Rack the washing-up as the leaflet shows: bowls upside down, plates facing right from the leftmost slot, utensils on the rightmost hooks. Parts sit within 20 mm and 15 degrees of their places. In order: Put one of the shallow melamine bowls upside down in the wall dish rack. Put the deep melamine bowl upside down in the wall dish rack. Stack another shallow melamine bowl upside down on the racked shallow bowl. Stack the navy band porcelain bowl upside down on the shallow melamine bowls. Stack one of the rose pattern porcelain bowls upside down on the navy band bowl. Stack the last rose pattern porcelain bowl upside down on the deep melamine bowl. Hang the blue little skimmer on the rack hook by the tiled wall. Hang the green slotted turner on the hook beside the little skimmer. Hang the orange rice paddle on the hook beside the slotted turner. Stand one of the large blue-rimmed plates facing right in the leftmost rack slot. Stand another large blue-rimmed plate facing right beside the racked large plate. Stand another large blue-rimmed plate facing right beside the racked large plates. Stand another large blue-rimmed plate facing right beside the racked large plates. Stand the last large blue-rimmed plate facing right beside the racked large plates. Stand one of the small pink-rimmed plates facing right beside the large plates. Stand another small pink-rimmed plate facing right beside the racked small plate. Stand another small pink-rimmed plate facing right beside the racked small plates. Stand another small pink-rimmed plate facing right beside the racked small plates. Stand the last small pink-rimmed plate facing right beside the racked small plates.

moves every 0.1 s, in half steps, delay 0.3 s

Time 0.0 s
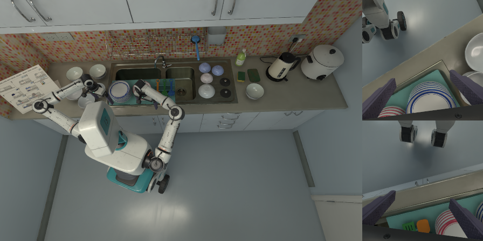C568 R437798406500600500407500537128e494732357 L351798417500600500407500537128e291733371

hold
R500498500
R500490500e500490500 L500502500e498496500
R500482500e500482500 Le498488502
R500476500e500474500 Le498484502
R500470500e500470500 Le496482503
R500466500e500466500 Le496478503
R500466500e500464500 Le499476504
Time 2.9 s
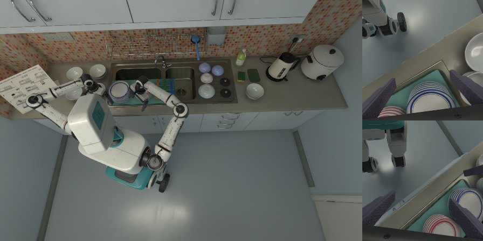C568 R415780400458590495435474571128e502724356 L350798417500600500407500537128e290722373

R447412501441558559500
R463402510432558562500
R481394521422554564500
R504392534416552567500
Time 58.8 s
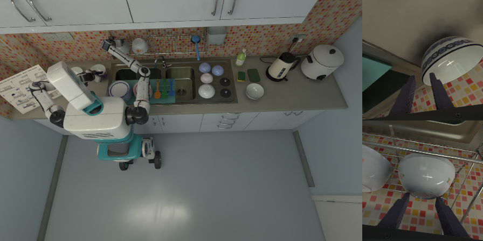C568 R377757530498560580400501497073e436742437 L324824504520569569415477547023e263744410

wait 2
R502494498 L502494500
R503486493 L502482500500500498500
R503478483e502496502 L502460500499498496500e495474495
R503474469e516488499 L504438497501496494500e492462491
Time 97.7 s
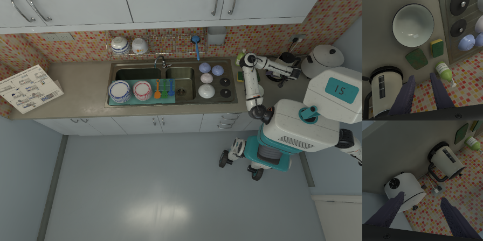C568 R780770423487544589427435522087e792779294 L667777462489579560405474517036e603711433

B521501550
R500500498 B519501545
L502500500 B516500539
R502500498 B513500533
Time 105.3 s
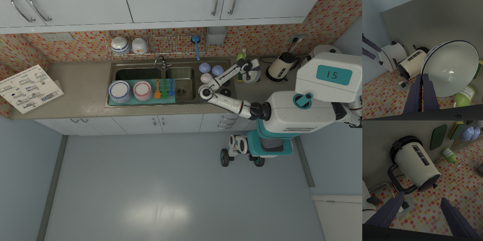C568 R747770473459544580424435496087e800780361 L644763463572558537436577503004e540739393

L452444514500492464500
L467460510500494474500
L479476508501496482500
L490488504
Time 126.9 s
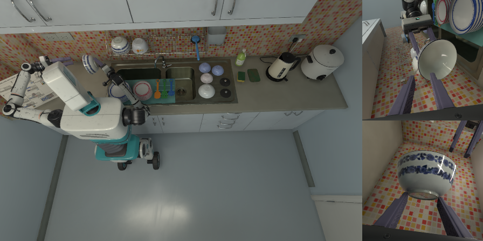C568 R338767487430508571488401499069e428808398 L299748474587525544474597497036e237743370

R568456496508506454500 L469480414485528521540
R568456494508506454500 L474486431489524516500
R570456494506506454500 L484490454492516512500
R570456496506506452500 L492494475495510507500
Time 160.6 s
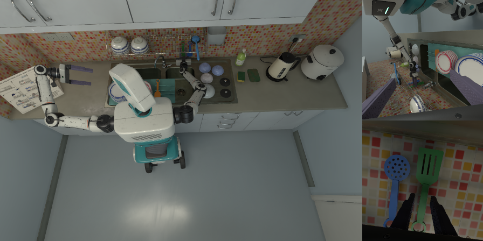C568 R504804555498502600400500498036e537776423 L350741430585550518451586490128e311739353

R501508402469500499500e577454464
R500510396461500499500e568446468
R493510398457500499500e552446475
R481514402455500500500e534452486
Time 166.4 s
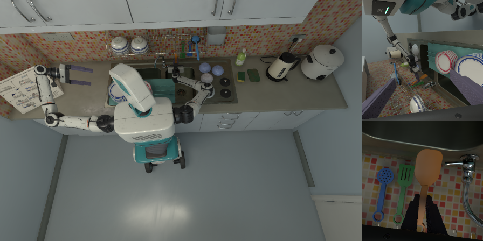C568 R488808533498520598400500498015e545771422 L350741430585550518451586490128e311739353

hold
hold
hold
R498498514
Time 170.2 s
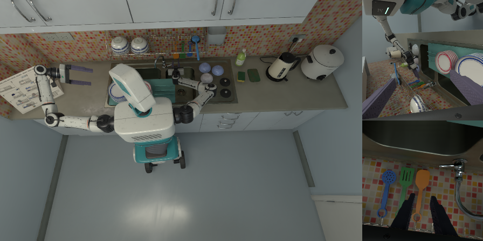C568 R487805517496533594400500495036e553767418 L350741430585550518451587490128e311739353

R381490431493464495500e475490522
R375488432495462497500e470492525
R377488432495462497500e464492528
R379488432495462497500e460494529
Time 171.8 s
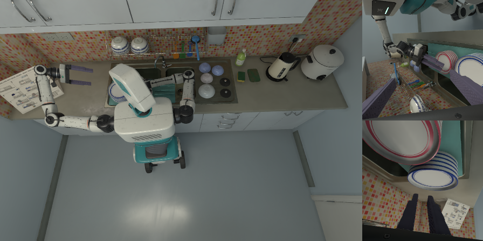C568 R387796451425555536458502409022e514754437 L350741430585550518451586490128e311739353

R442528459498480498500
R470544477498488500500
R490552490498494502500
R501544496e497526496
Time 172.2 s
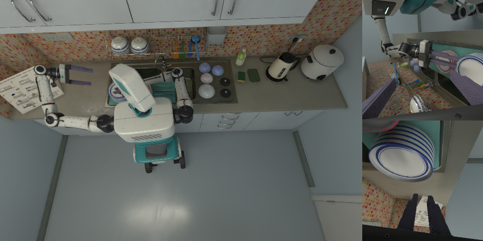C568 R366797437420557516481501402022e495748437 L350741430585550518451586490128e311739353

R504530499500500500500e502516498
hold
R502504502
hold
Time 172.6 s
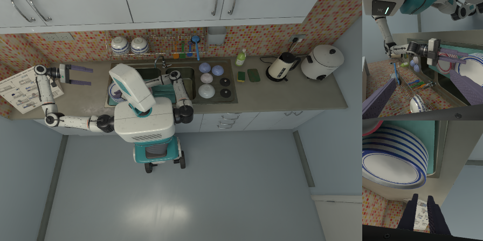C568 R363807435419557512485500401022e491753435 L350741430585550518451586490128e311739353

hold
R496508501
R490516502
R482528501
R478536504
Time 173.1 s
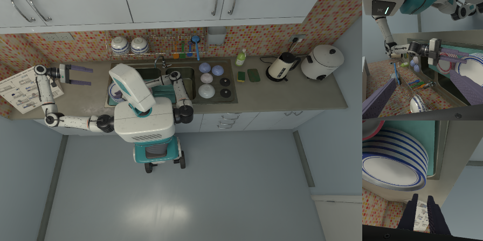C568 R364808435419557512485500401022e492754435 L350741430585550518451586490128e311739353

R482538503
R490532502
R496522501
R498512500
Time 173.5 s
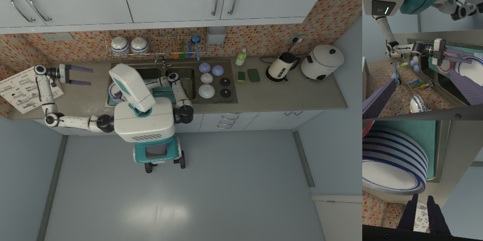C568 R360814436419557512485500401022e488758434 L350741430585550518451586490128e311739353

hold
hold
R500500500500500500478
hold
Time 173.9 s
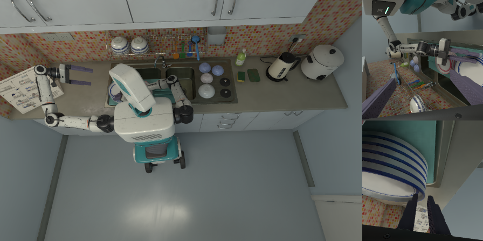C568 R359819436419557512485500401022e486762432 L350741430585550518451586490128e311739353

hold
hold
hold
hold
hold
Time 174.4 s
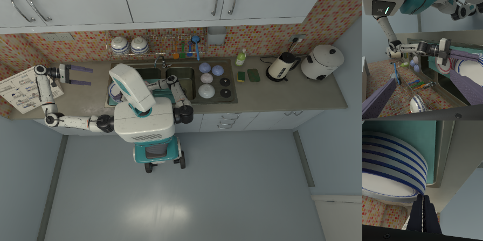C568 R359819436419557512485500401003e486762432 L350741430585550518451586490128e311739353

hold
R500492500
R500482502
R502466502
R505450503501502504500
R515434507500504510500e533482513
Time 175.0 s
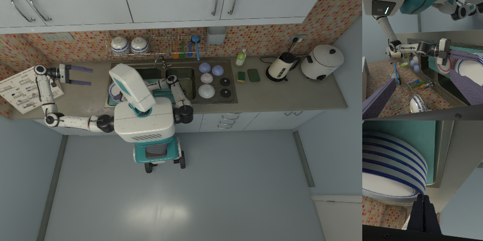C568 R359819436419557512485500401003e486761432 L350741430585550518451586490128e311739353

R527422514497508517500
R540414520494512525500
R553412523494516534500
R560410528494518538500
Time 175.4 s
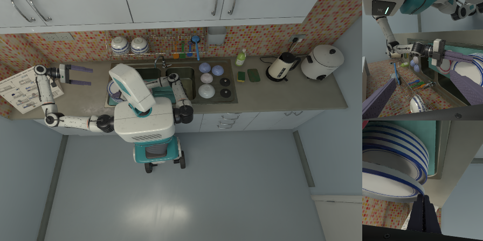C568 R360808437417555514483499401003e490758434 L350741430585550518451587490128e311739353

R562410530493520540500
R564410532493520540500
R566410531493520540500e562564461
R566410531493518540500e551560457
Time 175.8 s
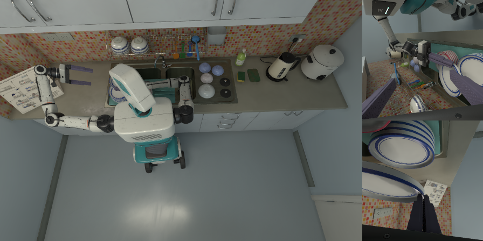C568 R372789442409535522473488404003e508767434 L350741430585550518451587490128e311739353

R566412531493518540500e540564450
R572418530491518540500
R578422529489514540500
R582426530487512541500
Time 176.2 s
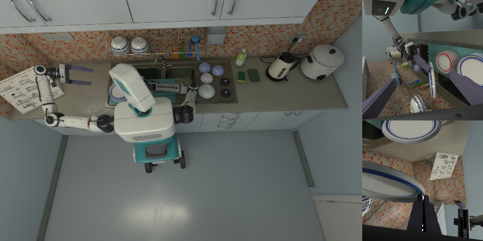C568 R387769449406509534465472411003e522782425 L350741430585550518451587490128e311739353

R584432530487510541500
R586436530485508541500
R588436529485508543500
R590436529485508543500
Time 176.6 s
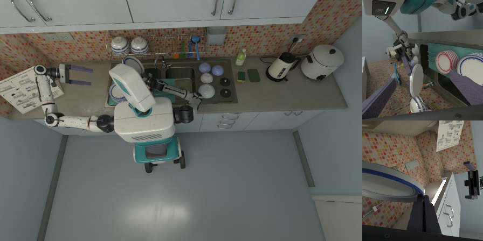C568 R404751456412486545466453419003e530793414 L350741430585550518451587490128e311739353

R590436529485508541500
R582442527486508537500e485530462
R569452523489506532500e479526471
R547464516492504526500e478520479
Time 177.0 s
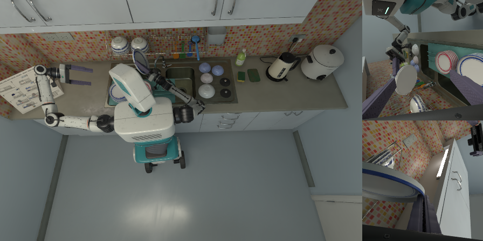C568 R424737462423466553479435427003e534802402 L350741430585550518451587490128e311739353

R528478511495504517500
R513488506
hold
hold
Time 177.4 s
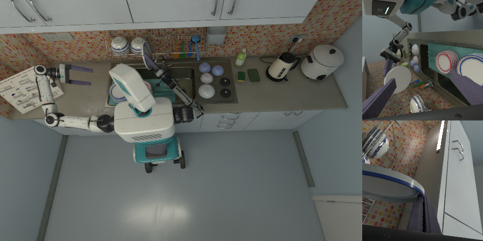C568 R440727467435454560493425435003e531807395 L350741430585550518451586490128e311739353

R500500500
R500498502
R499490520498500502500
R497478543497500505500
R497468565495498507500
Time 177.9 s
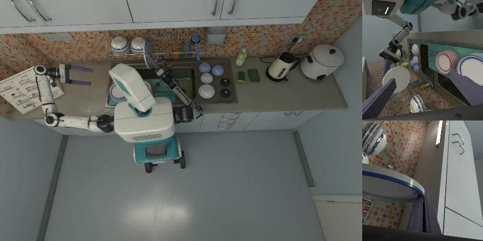C568 R441726468437453561495424435003e530808395 L350741430585550518451586490128e311739353

R498464582493498507500
R497464588491500506500
R497468588489500506500
R495480588484500503500
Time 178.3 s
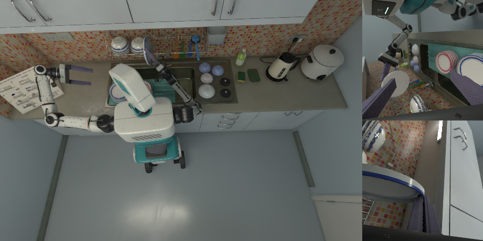C568 R441722477438452562498422438003e528804402 L350741430585550518451586490128e311739353

R495494588478502500500
R495502586474502500500e487452545
R494508582474502500500e491450540
R498516573473502498500e491458532
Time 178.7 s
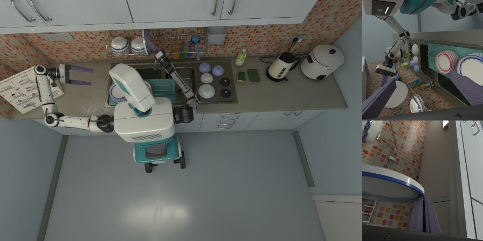C568 R440715497439456566501416445003e524794415 L350741430585550518451586490128e311739353

R499524565471502499500e490464526
R500530561473502498500
R502530557475502498500
R502534544478502500500
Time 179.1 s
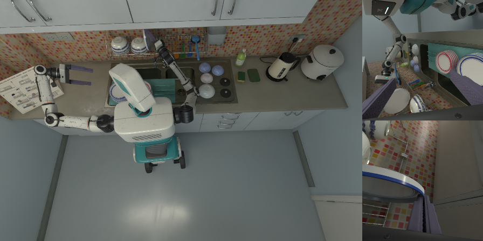C568 R439717515440471574500407463003e522783424 L350741430585550518451586490128e311739353

R501534530482502501500
R501534520488502500500
R502534514490502500500
R501530508
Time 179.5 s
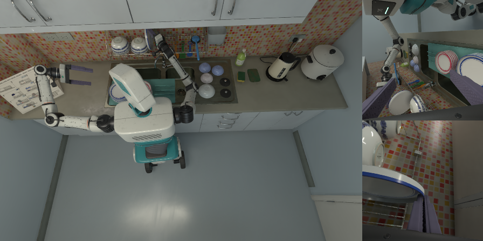C568 R439724528440486579499402483003e520777429 L350741430585550518451586490128e311739353

R500522502498500500517
R500516500
R500512500
hold
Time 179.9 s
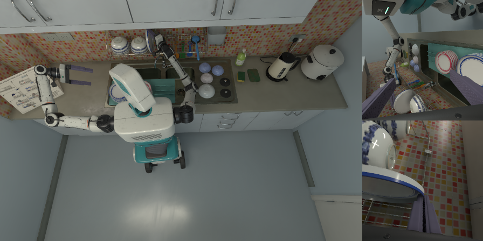C568 R439732531441493581499400490003e519778428 L350741430585550518451586490128e311739353

hold
hold
hold
hold
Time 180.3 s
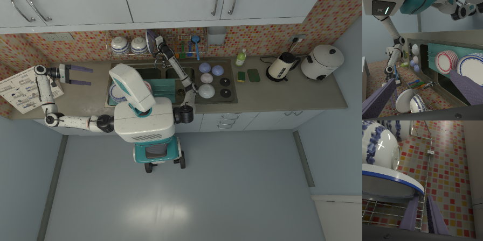C568 R439734531441493581499400491020e519779428 L350741430585550518451586490128e311739353

R508500499
R517500493
R528498483502500500500
R534492472506500501500
R527482445516498499500
R514470416526498500500e536538463
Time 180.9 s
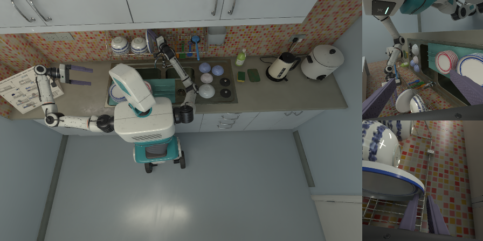C568 R442734530441493581499400490020e521779427 L350741430585550518451586490128e311739353

R504464396532498499500e527546457
R493466388536496496500
R471488391534492486500
R448512399532490474500
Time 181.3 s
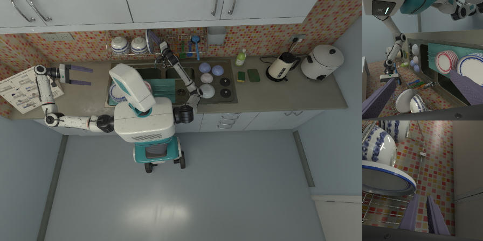C568 R447729515441481578499403476020e529786421 L350741430585550518451587490128e311739353

R426538409530486462500
R408556414527484455500
R405564417526486451500e519468519
R405566419526486451500
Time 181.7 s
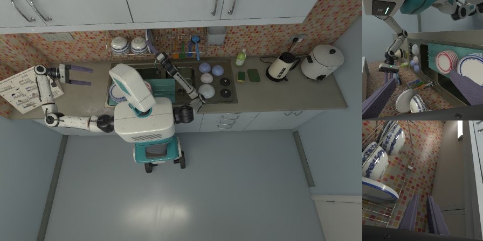C568 R439729492432472568488413452020e533793413 L350741430585550518451586490128e311739353

R407568421524484449500
R407568421524484449500
R408570423524484451500
R408572426522480452503
